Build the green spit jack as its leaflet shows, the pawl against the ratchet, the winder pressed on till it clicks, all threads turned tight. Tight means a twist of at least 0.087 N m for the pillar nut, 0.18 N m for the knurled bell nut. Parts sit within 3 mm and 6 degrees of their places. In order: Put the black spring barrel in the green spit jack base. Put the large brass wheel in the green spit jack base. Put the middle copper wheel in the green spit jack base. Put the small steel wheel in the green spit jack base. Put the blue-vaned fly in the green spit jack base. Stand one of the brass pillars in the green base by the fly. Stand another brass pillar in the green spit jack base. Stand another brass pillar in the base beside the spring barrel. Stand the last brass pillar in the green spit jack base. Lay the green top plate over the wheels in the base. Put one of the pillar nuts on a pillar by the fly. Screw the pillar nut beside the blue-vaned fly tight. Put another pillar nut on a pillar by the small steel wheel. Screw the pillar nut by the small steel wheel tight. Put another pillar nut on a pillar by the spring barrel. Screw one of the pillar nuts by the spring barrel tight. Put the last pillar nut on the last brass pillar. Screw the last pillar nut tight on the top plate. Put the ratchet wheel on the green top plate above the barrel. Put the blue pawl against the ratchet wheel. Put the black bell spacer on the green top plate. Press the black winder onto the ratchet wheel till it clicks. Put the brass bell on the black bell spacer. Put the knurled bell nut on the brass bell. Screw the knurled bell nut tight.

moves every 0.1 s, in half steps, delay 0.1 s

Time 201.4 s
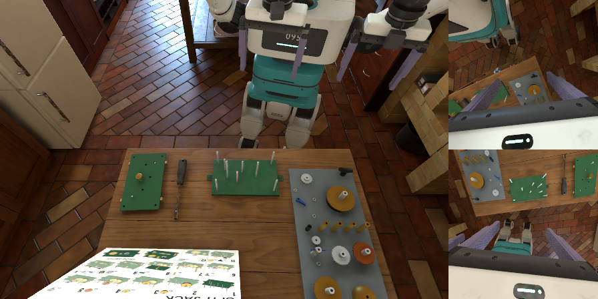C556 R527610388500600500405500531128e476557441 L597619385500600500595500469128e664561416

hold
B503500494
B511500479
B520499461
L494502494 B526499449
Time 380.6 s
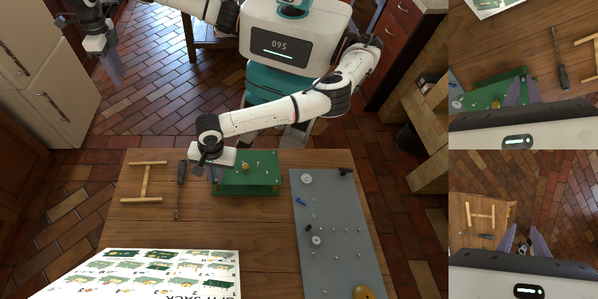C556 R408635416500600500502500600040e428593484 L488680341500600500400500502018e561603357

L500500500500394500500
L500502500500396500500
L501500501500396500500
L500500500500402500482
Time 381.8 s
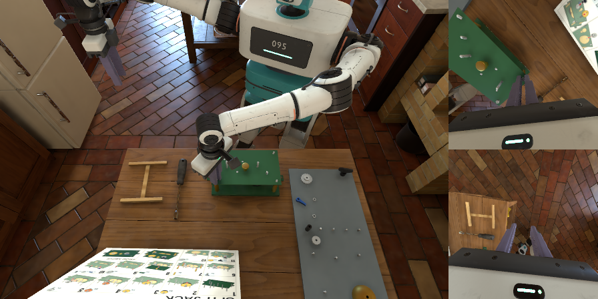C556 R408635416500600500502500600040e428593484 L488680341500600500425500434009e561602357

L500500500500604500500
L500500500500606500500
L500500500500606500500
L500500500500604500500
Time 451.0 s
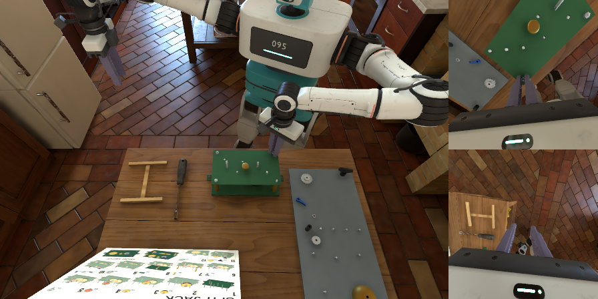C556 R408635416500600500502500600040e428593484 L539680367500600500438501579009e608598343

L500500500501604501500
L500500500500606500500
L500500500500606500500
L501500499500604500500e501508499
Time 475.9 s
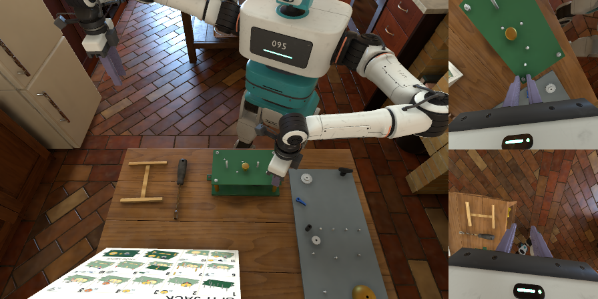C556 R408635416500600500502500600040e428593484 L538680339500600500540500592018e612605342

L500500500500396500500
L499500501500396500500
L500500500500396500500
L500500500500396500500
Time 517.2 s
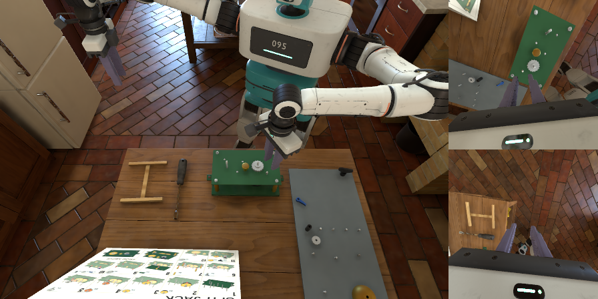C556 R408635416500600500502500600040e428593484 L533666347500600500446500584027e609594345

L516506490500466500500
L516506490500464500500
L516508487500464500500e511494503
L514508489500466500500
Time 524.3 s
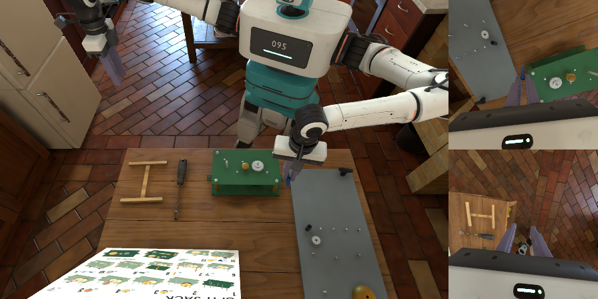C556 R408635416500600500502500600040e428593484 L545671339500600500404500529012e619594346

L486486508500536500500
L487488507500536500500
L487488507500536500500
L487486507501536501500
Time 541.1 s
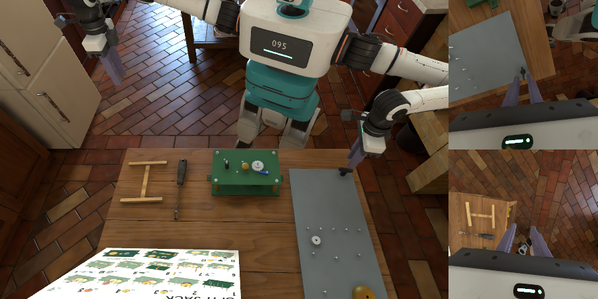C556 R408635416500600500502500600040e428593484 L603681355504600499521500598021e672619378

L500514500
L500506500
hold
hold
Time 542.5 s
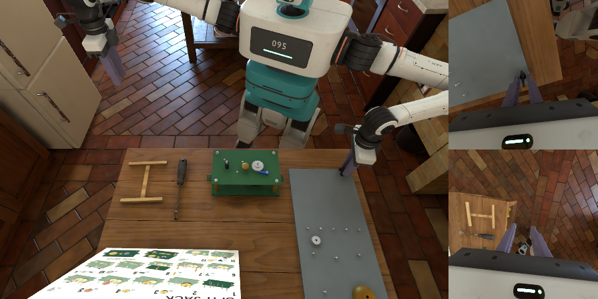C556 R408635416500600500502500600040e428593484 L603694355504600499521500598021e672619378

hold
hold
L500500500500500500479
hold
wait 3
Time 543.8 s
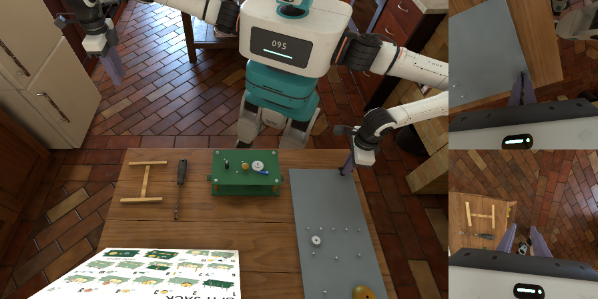C556 R408635416500600500502500600040e428593484 L603694355504600499521500598005e672619378

L466476500
L445472498500496500500
L424468499500494500500e439464428
L409466499501494501500
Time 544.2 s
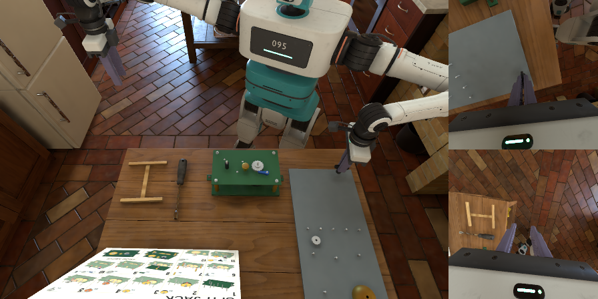C556 R408635416500600500502500600040e428593484 L596689355504600499519500598005e666617370

L404464499499494501500
L402464500499494501500
L402464500501494501500
L402462500501494501500
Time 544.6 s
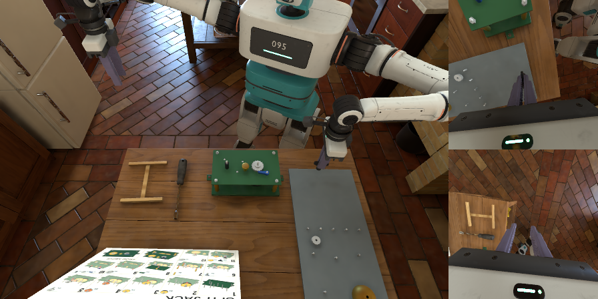C556 R408635416500600500502500600040e428593484 L572680354505600499514500599005e641605351

L402462500500494503500e403462469
L401462499500494503500
L402464497499492501500
L402464497499492501500
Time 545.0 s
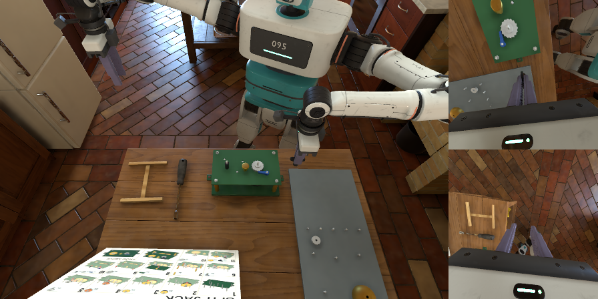C556 R408635416500600500502500600040e428593484 L550671354505600500509500600005e619598345

L402462500500494503500
L411466500500496503500
L426472499499496501500
L446488499499496501500
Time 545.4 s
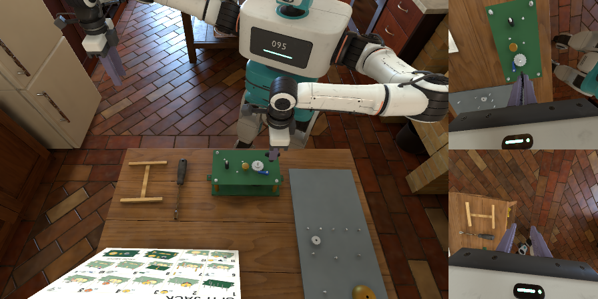C556 R408635416500600500502500600040e428593484 L530664354504600500504500600005e600594345

L467510498e470498504
L486522497
L496516499
L501508501
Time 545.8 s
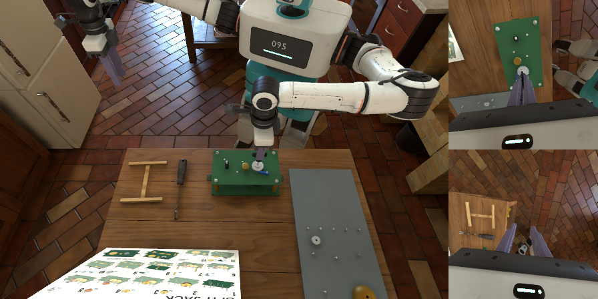C556 R408635416500600500502500600040e428593484 L524666354504600500503500600005e596594345

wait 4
L500500500
hold
hold
L500502500
L500508500
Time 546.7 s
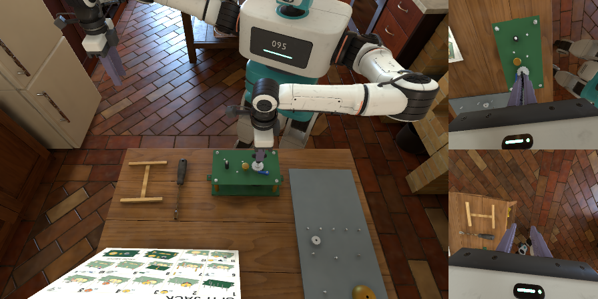C556 R408635416500600500502500600040e428593484 L524666354504600500503500600005e596595345

L500510500
L499510499
L499510499
L500508500
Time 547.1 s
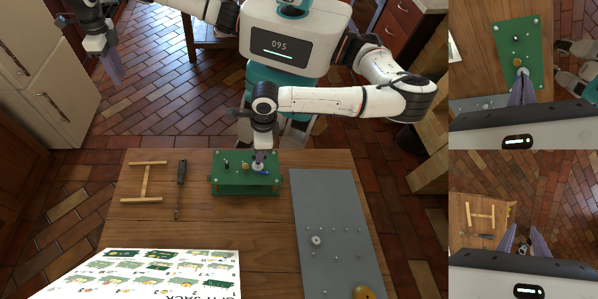C556 R408635416500600500502500600040e428593484 L524669354504600500503500600005e596596345

L500506500
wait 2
L500500500
hold
L500502500
L500506500
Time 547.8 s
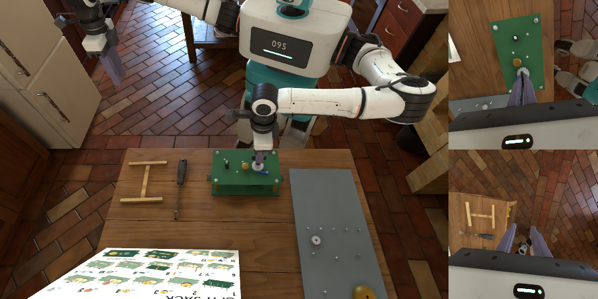C556 R408635416500600500502500600040e428593484 L524670354504600500503500600005e596596345

L500508500
L500510500
L500510500
L500510500
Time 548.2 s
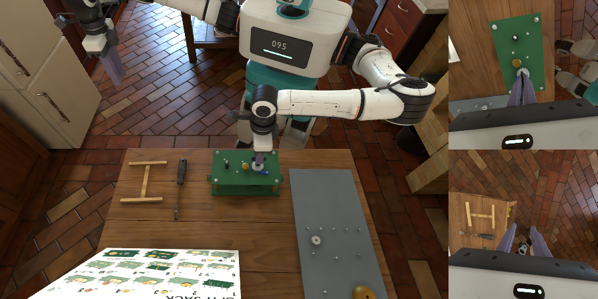C556 R408635416500600500502500600040e428593484 L524672354504600500503500600005e596597344

L500512500
L500516500
L500520500
L500524500
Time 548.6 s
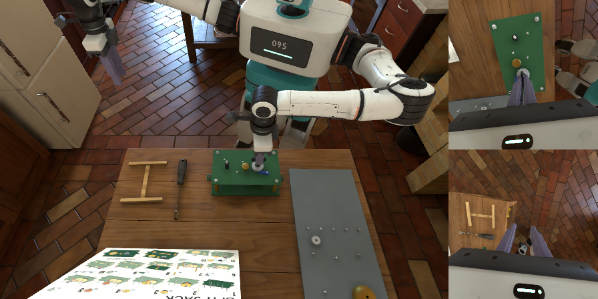C556 R408635416500600500502500600040e428593484 L524672354504600499503501600005e595597344

L499528499
L499532499
hold
L499502499
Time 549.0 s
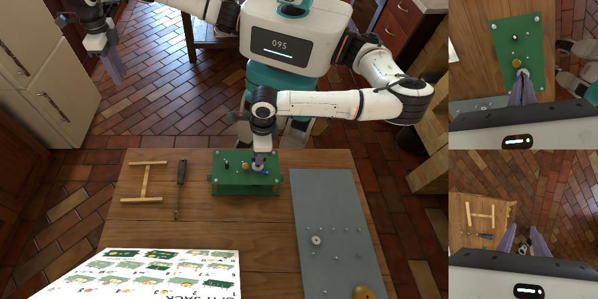C556 R408635417500600500502500600040e428593484 L524672354504600499503501600005e595598344

hold
hold
hold
hold
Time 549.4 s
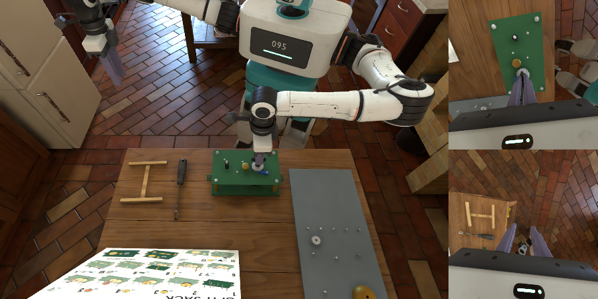C556 R408635416500600500502500600040e428593484 L524672354504600500503500600005e595598344

hold
L500498500
L500496500
hold
hold
L500496500500500500511
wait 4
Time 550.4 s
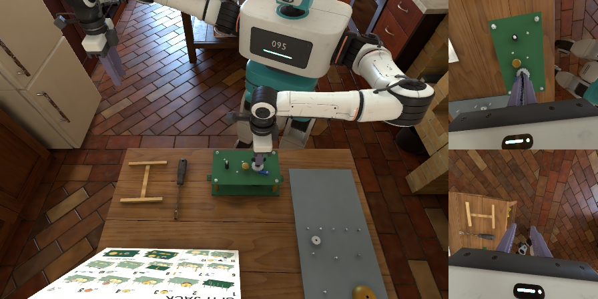C556 R408635416500600500502500600040e428593484 L524672354504600500503500600008e596597344

hold
L500496500
L500484500
L501464499
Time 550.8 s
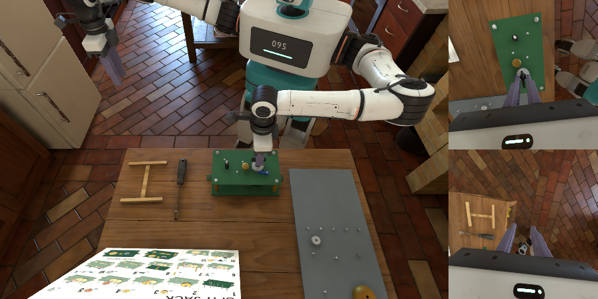C556 R408635416500600500502500600040e428593484 L524670354504600500503500600016e596596344

L503442497500498500500
L510430485500494500500
L525430465500488503500
L539452443500482506540
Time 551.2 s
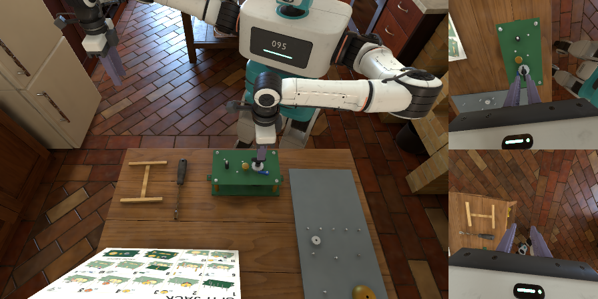C556 R408635416500600500502500600040e428593484 L525657351503600499500501600016e600591346

L551486426500476506540
L556514417500474506540
L556528417500474506540e564520497
L556530417497472506540e559518501
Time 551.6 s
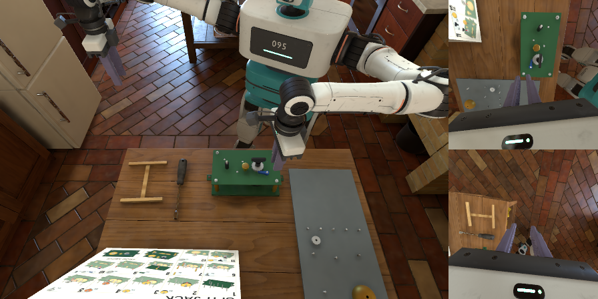C556 R408635416500600500502500600040e428593484 L537655335498600500482500598026e614594345

L558530416497472506537
L558532416497474506500
L556532417497474506500
L556530417496472507500
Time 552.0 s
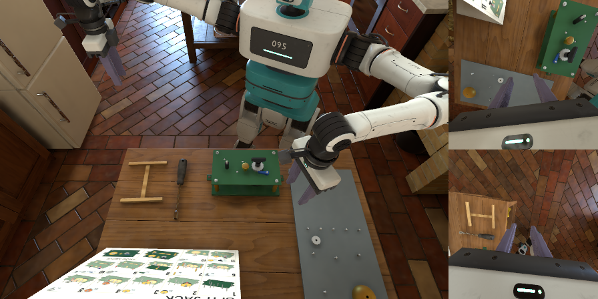C556 R408635416500600500502500600040e428593484 L550662316494600498462500592056e625600345

L558530416496472507500
L558530416494474506500
L558530416496474504500
L555530416494474506500e513514502
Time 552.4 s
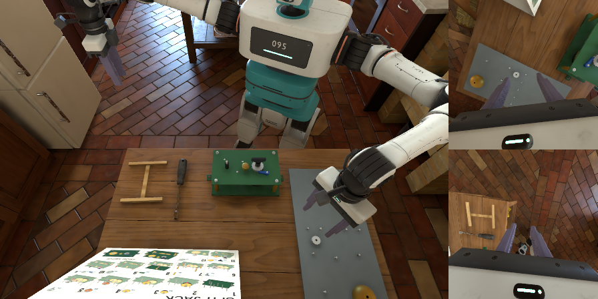C556 R408635416500600500502500600040e428593484 L562669298490599493443500582074e631605346

L556530415494474506500e507508502
L558528416493472504500e500514497
L558528416493472504500e494520494
L556530415493474504500e485518493
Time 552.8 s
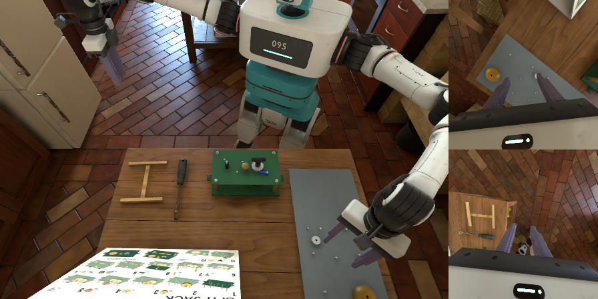C556 R408635416500600500502500600040e428593484 L575676279488599488427500569074e631608346

L555530416493474504500
L549526424493476504500
L542522437494480503500
L529524455494486500500
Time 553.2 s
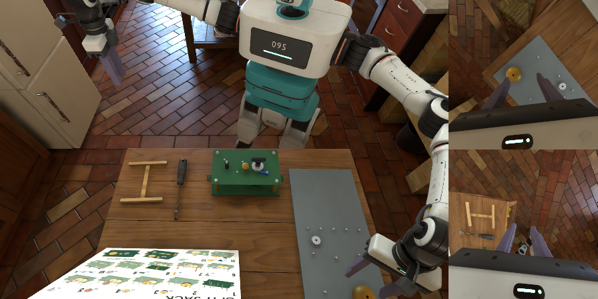C556 R408635416500600500502500600040e428593484 L588682262487598482416499554074e624613343

L513530476
L503526489497498500500
L499516496
L499508499
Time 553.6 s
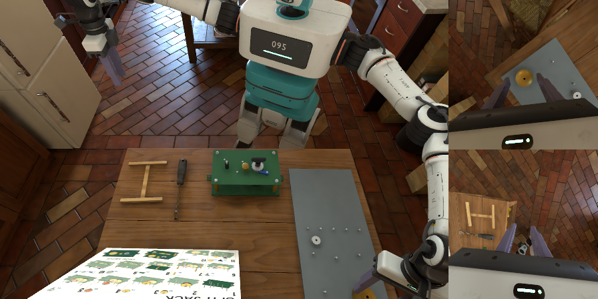C556 R408635416500600500502500600040e428593484 L591687257488597479413500550074e621616342

hold
hold
L499500501
hold
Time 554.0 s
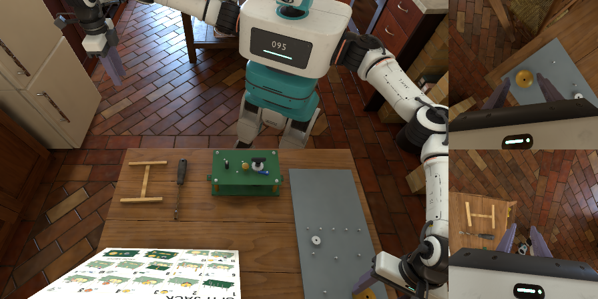C556 R408635416500600500502500600040e428593484 L591688257488597479413500550074e622616342

L500500500
hold
hold
L499512501
L497524500
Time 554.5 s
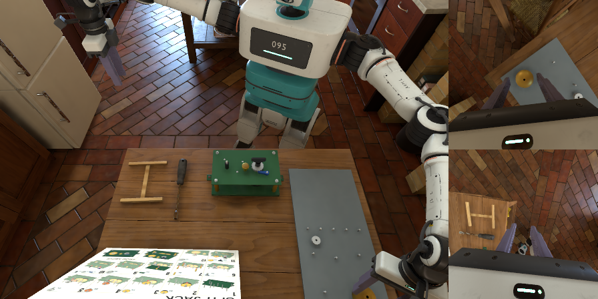C556 R408635416500600500502500600040e428593484 L591688257488597479413500550074e622617342

L499534499
L499540499
L500538500
L500528500
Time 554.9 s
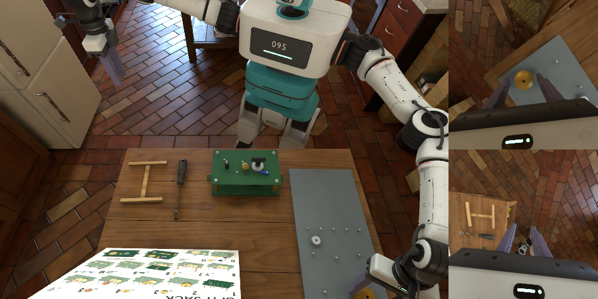C556 R408635416500600500502500600040e428593484 L590696257488597479413500550074e620621342

L501514499
hold
hold
L500500500500500500460
L500500500500500500460
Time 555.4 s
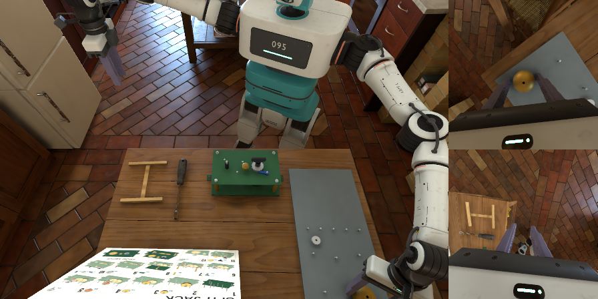C556 R408635416500600500502500600040e428593484 L590699257488597479413500550074e620622342

L500500500500500500460
L500500500500500500460
L500500500500500500490
L500500500500500500490
L500498500500500500490
L500492500
